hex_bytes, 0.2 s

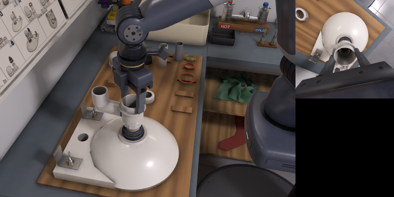R -32 516 589, 0 100 0, 61 0 -79, 59. Base. Camera 1494, 1 65 76, 100 -2 0

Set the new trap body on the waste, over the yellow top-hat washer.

8038018047E87FCABF86E800800800
